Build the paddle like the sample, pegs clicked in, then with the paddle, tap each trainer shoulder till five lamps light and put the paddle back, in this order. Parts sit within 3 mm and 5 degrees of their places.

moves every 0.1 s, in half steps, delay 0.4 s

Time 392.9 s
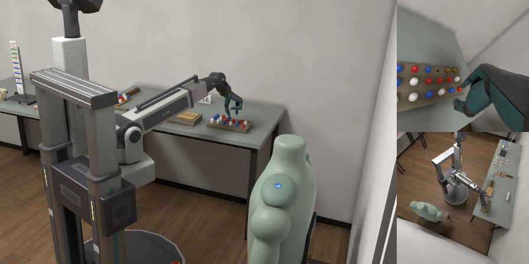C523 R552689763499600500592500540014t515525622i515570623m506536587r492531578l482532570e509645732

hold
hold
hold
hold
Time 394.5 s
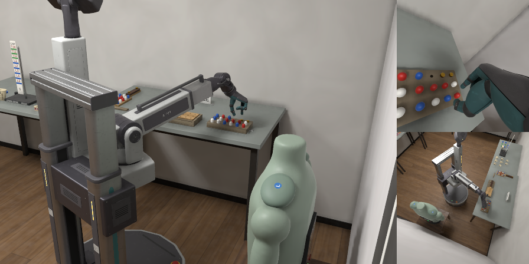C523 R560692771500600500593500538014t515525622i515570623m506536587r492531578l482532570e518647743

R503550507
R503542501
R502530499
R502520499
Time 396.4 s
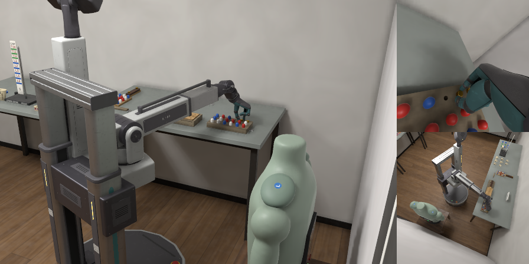C523 R565706786500600500593500537001t515533622i516562622m506536587r492531578l482532570e523658755

R501486502t501511496i502489497m500498496r500499496l502499496
R500470500m501498496r500499496l501499496
R502456499m501499496r500499496l501499496
R498448501m500499496r500499496l501499496
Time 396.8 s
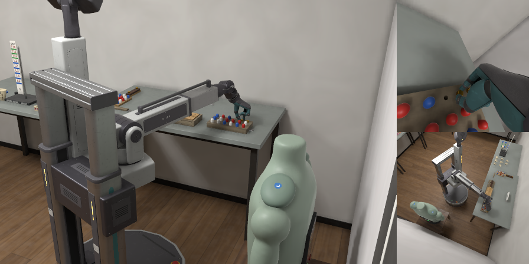C523 R565707786500600500593500537000t515536621i516562622m506535584r492531576l482532568e523659755

R483440505m500499496r500499496l501500497
R459438510m500499496r500499496
R430458518t501511497m500499496r500499496l500501499
R408482523
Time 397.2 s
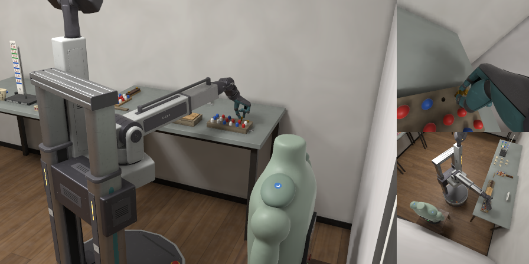C523 R565701786500600500593500537000t515536621i516561622m507533579r492529572l484530562e523654755

R397498527m500500497r500500497l500501499
R394500526
R394502526
R394500526t502511496m500501498r500500497
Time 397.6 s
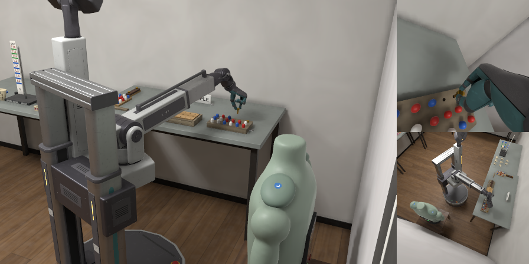C523 R557690789500600500593500537000t515536622i516561622m507532574r492528568l484530559e516645757

R395500528
R395500528
R395500528
R397500527
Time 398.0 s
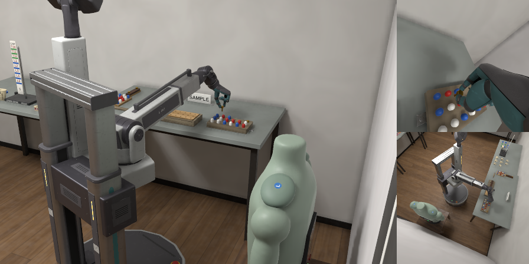C523 R535690794501600500593499537000t514536622i516561622m507532571r492528566l483531557e496645760

R397500527
R396500526
R394500526
R395500528
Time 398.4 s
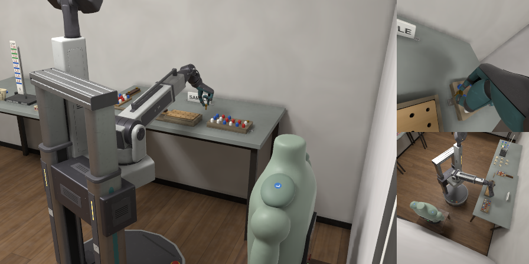C523 R512690800501600500593499537000t515536622i516561622m507533570r492528564l483531557e477645764

R397500527
R397500527
R396500526
R402500525
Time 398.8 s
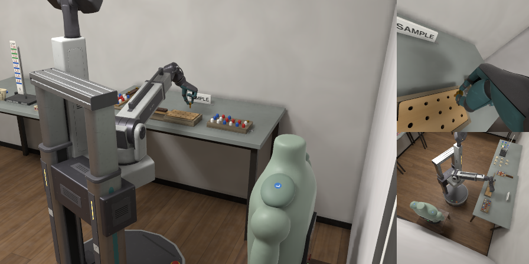C523 R490690805501600500593499537000t515536622i516561622m507533570r493528564l483531557e459645768

R422508521
R448516515
R475518508
R494516502
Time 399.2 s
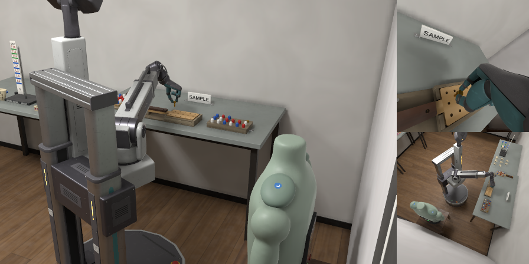C523 R468690811501600500593499537000t515536622i516561622m507533570r493528564l483531557e440645773

R502510499
R502504499501498502500
hold
hold
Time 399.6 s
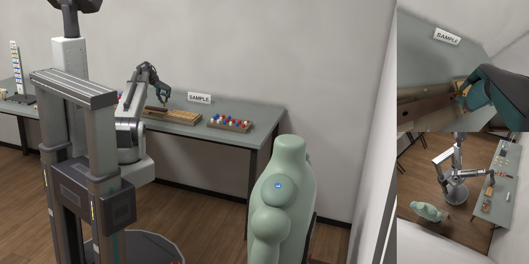C523 R455692814501600500593499537000t515536622i516561622m507533570r493528564l483531557e430647776

hold
hold
R504500500
hold
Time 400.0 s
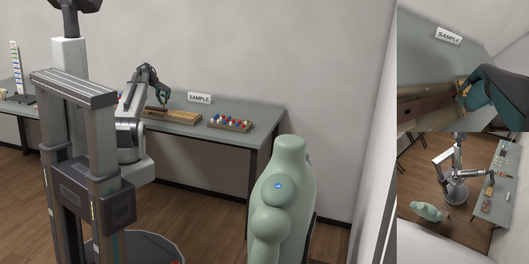C523 R455694814500600500593500538000t515536622i516561622m507533570r493528564l483531557e430648775

R504500498
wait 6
R502500499497500503500
R500502500496500506500
R501504502497500508500
R501504502497500508500t503511496r499501498
hold
